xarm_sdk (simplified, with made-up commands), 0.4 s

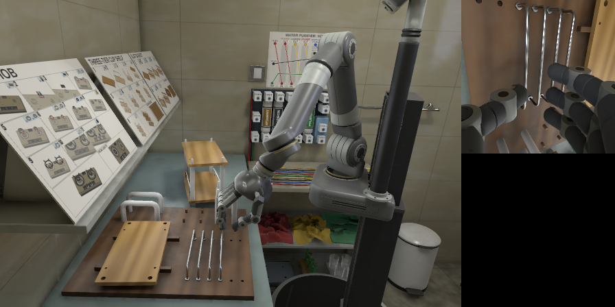R 353 467 146, 44 18 -88, 81 34 48, 20, tips 0 -24 176, 30 19 178, 0 19 178, -30 19 178. Camera 68 1226 647, 34 -88 -33, -93 -37 3
arm.set_servo_cartesian([352.8, 467.0, 145.8, 151.3, 0.3, 112.8])
arm.set_gripper_position(114)
arm.move_thumb(0.0, -24.4, 175.6)
arm.move_index(30.3, 19.1, 178.1)
arm.move_middle(0.0, 19.3, 178.2)
arm.move_ring(-30.3, 18.9, 177.8)

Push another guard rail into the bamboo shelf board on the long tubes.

arm.set_servo_cartesian([333.3, 512.1, 101.5, 148.6, 0.0, 111.5])
arm.set_gripper_position(87)
arm.move_thumb(0.0, -23.7, 176.3)
arm.move_index(30.3, 19.0, 177.8)
arm.move_middle(0.0, 19.5, 177.4)
arm.move_ring(-30.3, 18.9, 178.5)
